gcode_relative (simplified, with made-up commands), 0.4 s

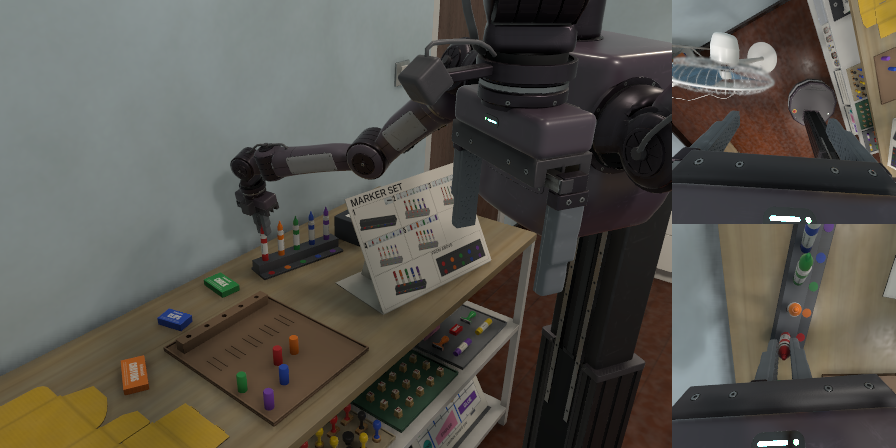R 377 -707 929, -17 -12 -98, -55 84 0, 14. L 396 345 1416, 0 0 -100, 0 -100 0, 110. Base. Camera 670 701 1647, -30 -84 -44, -94 34 -1

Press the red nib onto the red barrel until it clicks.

T1 G91 G1 X1.1 Y-0.4 Z-4.7 A0.0 B-0.1 C0.0 S28.7
T2 G91 G1 X0.4 Y-0.4 Z0.0
